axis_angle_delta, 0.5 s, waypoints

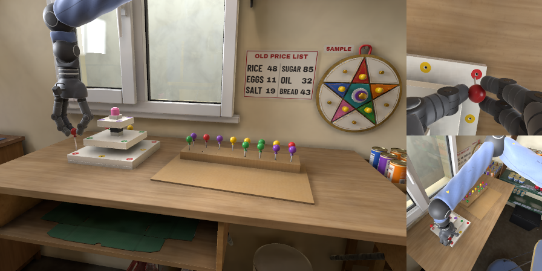R 675 105 969, -1 0 -100, -5 100 1, 13, tips 0 -18 176, 15 18 178, -15 17 178. Base. Camera -104 -498 1196, 95 18 -26, 19 -98 2

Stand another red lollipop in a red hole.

position: -0.3 0.1 -0.3; rotation: 0.94 0.33 0.01 0.9; gripper: 0.0; thumb: 0.0 0.9 -0.3; index: 0.0 -0.7 -0.3; middle: 0.0 -0.8 -0.3
base: 0.0 0.0 0.0
